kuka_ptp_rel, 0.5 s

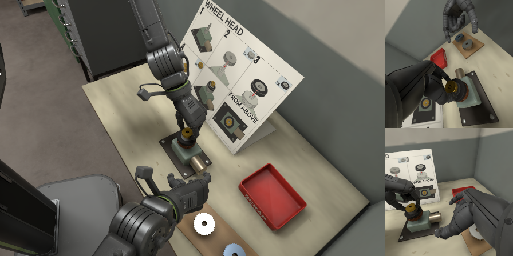R joints 14 65 -34 127 43 -38 80, 467 -172 943, 11 70 -71, 99 -16 0, 45, tips 12 0 104, 13 79 105, 5 37 62, -8 34 55, -18 33 50. L joints 102 18 -125 100 70 -27 43, 497 -40 917, -2 2 -100, -57 82 3, 14, tips 9 -21 104, 13 -57 105, 6 -37 54, -8 -34 49, -18 -33 44. Torso joints 740. Base. Camera 374 -377 1458, 21 53 -82, 96 -25 9

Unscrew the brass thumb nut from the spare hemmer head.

R: PTP_REL {A1 0.10, A2 0.33, A3 0.09, A4 0.07, A5 0.42, A6 0.12, A7 -0.02}
R: GRIP(44.7)
L: PTP_REL {A1 -3.89, A2 -12.65, A3 6.07, A4 -3.82, A5 -1.08, A6 -42.13, A7 54.52}
L: GRIP(0.1)
L: SET_thumb({thumb_x 2.0, thumb_y 0.9, thumb_z -0.1})
L: SET_middle({middle_x 0.0, middle_y -1.0, middle_z -2.0})
L: SET_ring({ring_x 0.1, ring_y -0.9, ring_z -1.6})
L: SET_little({little_x -0.3, little_y -0.9, little_z -0.6})
SET_torso({t1 -1.8})
